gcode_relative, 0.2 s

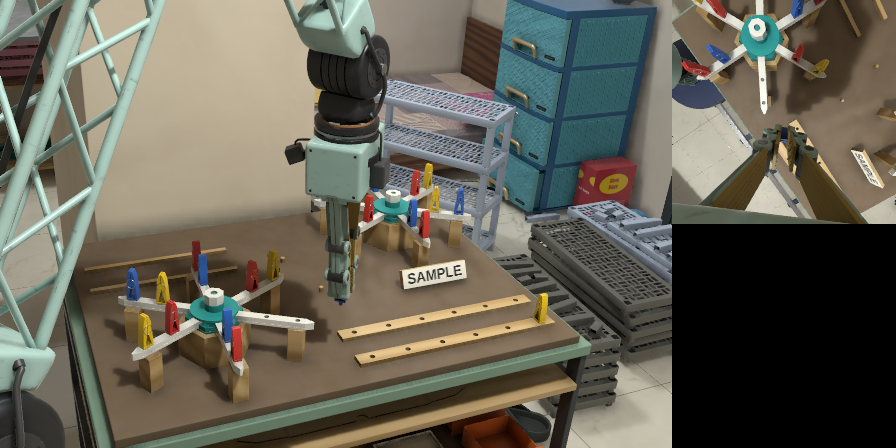R 396 -521 910, 1 -3 -100, 76 -65 2, 11. Base. Camera -568 -77 1538, 82 -36 -45, -39 -92 5

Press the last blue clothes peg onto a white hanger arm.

G91 G1 X-2.6 Y41.7 Z5.6 A0.0 B0.2 C5.9 S0.4
